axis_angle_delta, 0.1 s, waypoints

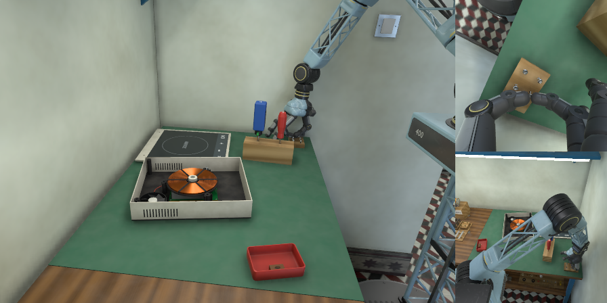R 405 -550 29, 8 4 -100, 93 37 9, 1, tips 0 -15 158, 30 109 168, 0 10 160, -30 108 169. Base. Camera 685 741 557, 0 -90 -43, -100 -2 4

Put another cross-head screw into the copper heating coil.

position: 0.0 0.0 0.3; rotation: -0.74 0.67 0.01 0.5; gripper: 0.0; thumb: 0.0 0.4 -0.2; index: 0.0 -0.9 0.5; middle: 0.0 -0.4 -0.3; ring: 0.0 -1.0 0.6
base: 0.0 0.0 0.0
